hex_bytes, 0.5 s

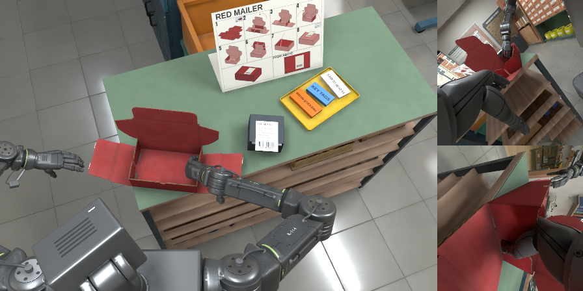R -41 1225 522, 15 73 67, -99 15 5, 0, tips 12 33 105, 18 44 105, 3 42 105, -10 41 102, -23 42 91. L -466 1187 483, 28 96 3, -95 28 -15, 81, tips 13 11 103, 18 -89 104, 3 -89 105, -11 -90 102, -24 -88 86. Base. Camera 1246, 2 90 44, 100 -2 0

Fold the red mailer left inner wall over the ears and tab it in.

8007FD800800800800FF77F57F48078008008008008008008008008008008008007117F38C188780980B000800800800800800800800800800800800800800800800800800800
